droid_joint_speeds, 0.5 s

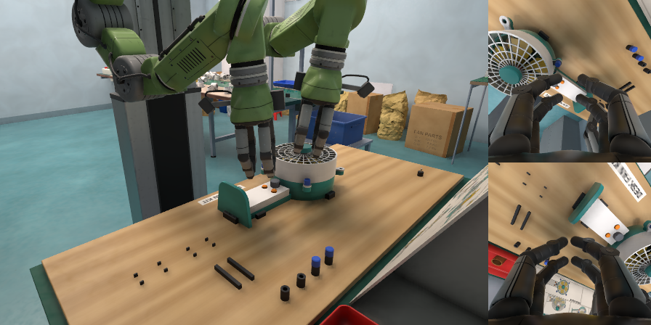R joints -8 -8 45 81 125 146 3, 493 -120 139, 8 8 -99, -63 78 1, 3, tips 18 -10 146, 18 10 146, -18 9 146, -18 -10 146. L joints -21 6 62 38 132 142 -83, 507 -5 159, -13 -9 -99, 62 -78 -1, 23, tips 19 19 147, 18 -19 147, -18 -19 146, -18 19 146. Torso joints 775. Base. Camera 853 -475 351, -70 61 -37, 67 75 -2

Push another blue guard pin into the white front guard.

[0.61, -0.25, 0.41, -0.27, 0.39, 0.16, -1.94, 0.97, 0.000, 0.000, 0.000, 0.000, 0.000, 0.000, 0.000, 0.000, 0.000, 0.000, 0.000, 0.000, -0.23, 0.53, -0.57, -0.21, 0.26, -0.92, -0.73, 0.82, 0.000, 0.000, 0.000, 0.000, 0.000, 0.000, 0.000, 0.000, 0.000, 0.000, 0.000, 0.000, 0.000, 0.000, 0.000, 0.000]
